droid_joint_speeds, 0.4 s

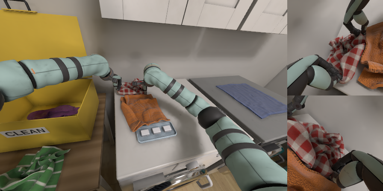R joints 81 43 -39 84 74 -109 87, 696 -175 112, 0 0 -100, 98 -18 0, 0, tips 11 38 102, 18 46 105, 3 45 104. L joints 121 31 -100 54 123 -52 26, 717 -15 139, -1 0 -100, -82 58 1, 0, tips 11 -43 101, 18 -43 104, 5 -44 104. Torso joints 121. Base. Head -15 22. Camera 245 -25 472, 74 -24 -63, -25 -97 8

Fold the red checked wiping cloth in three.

[0.05, 0.08, 0.10, -0.02, 0.15, 0.08, -0.35, 1.00, 0.001, 0.005, -0.002, -0.001, -0.004, -0.002, 0.001, -0.002, -0.001, 0.21, 0.02, -0.24, 0.15, 0.00, 0.05, 0.38, 1.00, 0.000, 0.000, 0.000, 0.000, 0.000, 0.000, 0.000, 0.000, 0.000, -0.001, 0.000, 0.000, 0.000, 0.00, 0.00]
